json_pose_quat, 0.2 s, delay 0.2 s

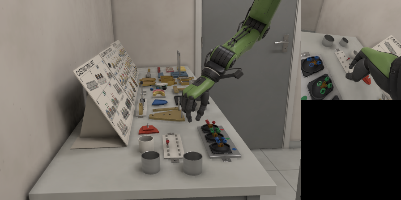R 333 -334 85, 6 -10 -99, 98 -19 7, 7, tips 16 31 125, 16 63 126, 6 44 75, -10 40 66. Base. Camera 985 229 406, -61 -74 -28, -76 65 -4
{"arm": {"position": [0.333, -0.334, 0.085], "rotation": [0.057, 0.772, 0.633, -0.010], "gripper": 0.007, "thumb": [0.016, 0.031, 0.125], "index": [0.016, 0.063, 0.126], "middle": [0.006, 0.044, 0.075], "ring": [-0.010, 0.040, 0.066]}, "base": [0.000, 0.000, 0.000]}

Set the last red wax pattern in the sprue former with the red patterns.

{"arm": {"position": [0.421, -0.355, 0.064], "rotation": [-0.011, 0.891, 0.451, 0.054], "thumb": [0.016, 0.030, 0.125], "index": [0.015, 0.063, 0.126]}}
